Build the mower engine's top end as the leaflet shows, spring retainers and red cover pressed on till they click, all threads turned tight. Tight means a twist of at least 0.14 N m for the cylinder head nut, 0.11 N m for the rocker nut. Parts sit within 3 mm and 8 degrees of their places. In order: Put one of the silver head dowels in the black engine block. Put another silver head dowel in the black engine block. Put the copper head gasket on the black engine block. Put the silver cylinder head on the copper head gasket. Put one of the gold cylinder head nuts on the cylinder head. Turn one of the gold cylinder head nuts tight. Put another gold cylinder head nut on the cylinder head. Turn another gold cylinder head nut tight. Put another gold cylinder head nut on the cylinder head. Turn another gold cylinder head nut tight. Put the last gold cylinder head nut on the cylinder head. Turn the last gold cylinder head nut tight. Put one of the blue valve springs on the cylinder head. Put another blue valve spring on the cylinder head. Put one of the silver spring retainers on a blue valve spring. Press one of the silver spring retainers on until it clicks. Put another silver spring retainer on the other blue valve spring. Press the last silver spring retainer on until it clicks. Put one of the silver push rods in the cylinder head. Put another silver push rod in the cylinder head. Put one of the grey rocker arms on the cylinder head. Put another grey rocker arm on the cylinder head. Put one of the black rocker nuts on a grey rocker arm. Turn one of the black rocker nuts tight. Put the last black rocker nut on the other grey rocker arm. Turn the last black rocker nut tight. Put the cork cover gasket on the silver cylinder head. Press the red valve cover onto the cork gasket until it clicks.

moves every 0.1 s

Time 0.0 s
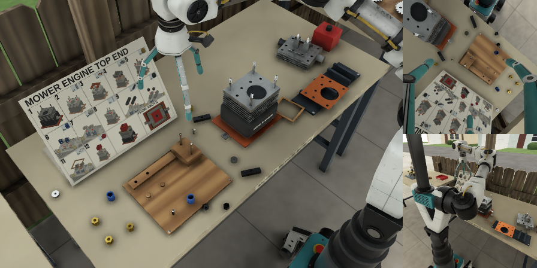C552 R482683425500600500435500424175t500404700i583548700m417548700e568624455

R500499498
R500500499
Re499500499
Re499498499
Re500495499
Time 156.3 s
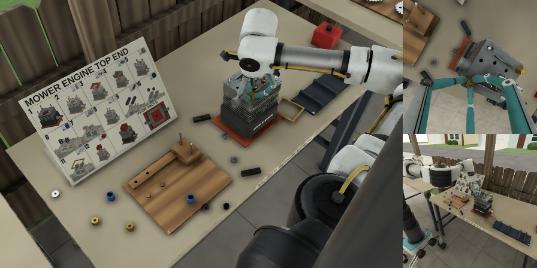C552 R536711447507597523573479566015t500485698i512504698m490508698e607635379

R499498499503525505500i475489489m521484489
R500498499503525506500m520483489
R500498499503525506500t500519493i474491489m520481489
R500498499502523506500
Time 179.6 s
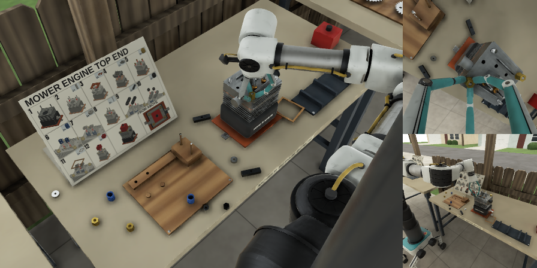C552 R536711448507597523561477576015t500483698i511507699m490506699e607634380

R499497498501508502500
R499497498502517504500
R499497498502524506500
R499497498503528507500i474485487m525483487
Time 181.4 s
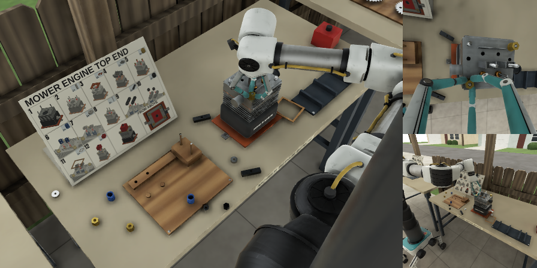C552 R536711448508597524596487524014t500486697i512501699m491512700e607634380

Rt500498499i501501499m498500499
Rt500498499i501501499m498500499
Rt500497500i500501499m498500500
Rt500499500i500501499m498500500
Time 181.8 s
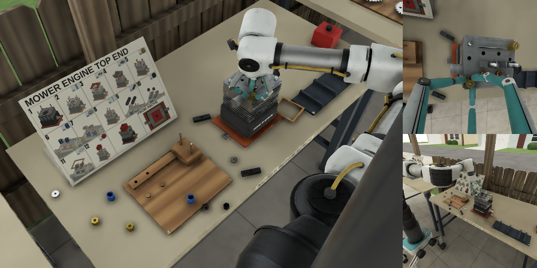C552 R536711447507597523596487524020t500483696i515502698m489513699e607634380

R500498498501500500500t500501500m499500500
R500495498503500500500t500503500i499501500
R500493497505500499500
R500493497
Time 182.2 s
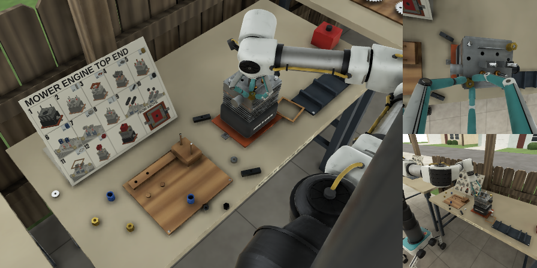C552 R536710448508596526596486524019t500485697i514503698m488513699e608634379

Rt500501500
Rt500501500
hold
hold
Rt500501500
hold
R501499499
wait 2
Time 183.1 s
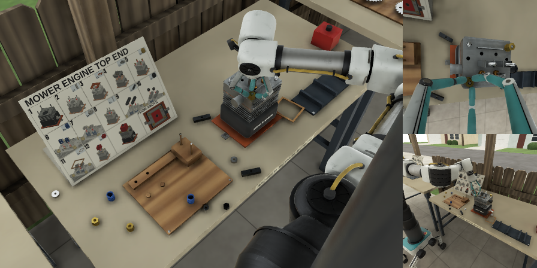C552 R536709448508596528596485524018t500485697i514503698m488513699e608634379

R501499498499484495500t500502499
R501499498497467490500
R501502498496452486500
R501505498495449485500t500494503i498504502m499495501
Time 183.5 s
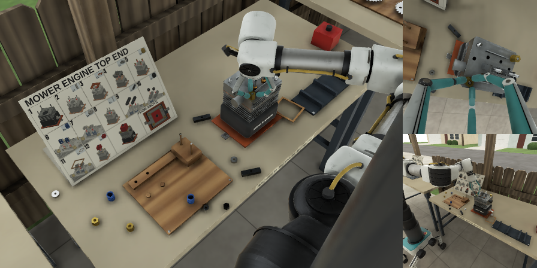C552 R536710447509596528581477554018t500485697i514504698m488513699e608633379

R501505499495461490500i496503502m500494501
R501502500494477495500i500504501m501494501
R500500500495490499500m504496500
Rt500504499i493496498m505497498
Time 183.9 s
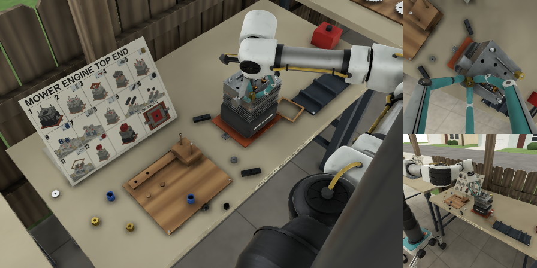C552 R536711448508597524562476575020t500479700i514508700m489507700e608633379

Rt500513496i482490493m515492493
Rt500520493i473484488m524486488
Rt500521492i472483486m526485486
Rm526485487
Rt500520493
hold
hold
R499497498
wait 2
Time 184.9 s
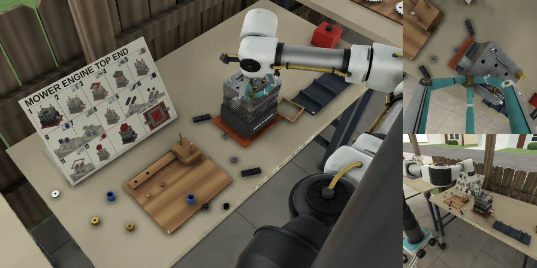C552 R536711447507597523562478575015t500483698i511507699m490506699e607633379

R499497498501508502500
R499497498502517504500
R499497498502524506500
R499497499503527506500t500519493i471484486m524483487
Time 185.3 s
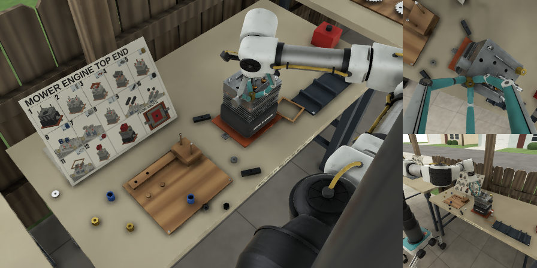C552 R536711447507597523572479566014t500484698i512505699m491507699e607633379

R499498499503528506500
R499498499503529507500
R499497498503529507500t500516495i469488486m524480487
R499497499503528507500i468490486m522479487
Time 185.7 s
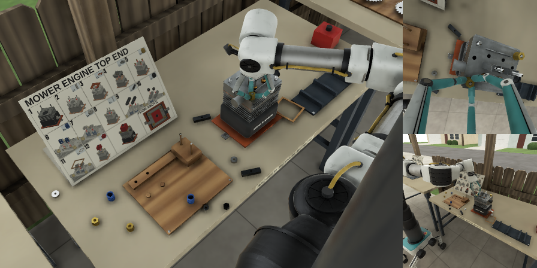C552 R536711447507597523590483541013t500486697i513502699m493509698e607633379

R499497499502520505500i467492486m520477488
R499497499501512503500i466493485
Ri469496486m520475487
Ri469497487m520474487
